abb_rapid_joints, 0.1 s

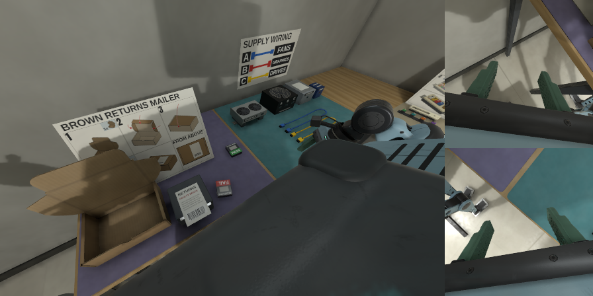R joints -22 47 57 137 84 -95 -38, 261 -445 123, 25 25 -93, 76 -65 3, 83. L joints 66 74 -48 77 117 -58 -60, 543 497 102, 45 -50 -74, -73 -68 2, 63. Torso joints 434. Base. Head -33 50. Camera 164 -42 540, 54 -35 -76, -55 -84 0
T_ROB_R: MoveAbsJ [-22.0,47.4,57.0,136.6,83.6,-94.5,-37.8], vmax, fine, tool0;
T_ROB_R: g_MoveTo 82.7;
T_ROB_L: MoveAbsJ [66.2,74.3,-48.5,77.0,116.5,-58.0,-60.5], vmax, fine, tool0;
T_ROB_L: g_MoveTo 63.0;
Set_torso [433.6];
Set_base [0.0,0.0,0.0];
Set_head [-33.0,49.9];

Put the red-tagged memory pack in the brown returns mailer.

T_ROB_R: MoveAbsJ [-22.0,47.5,56.9,136.7,83.5,-94.5,-37.6], vmax, fine, tool0;
T_ROB_L: MoveAbsJ [66.2,74.3,-48.5,77.0,116.6,-57.9,-60.5], vmax, fine, tool0;
Set_base [-4.4,26.9,-6.8];
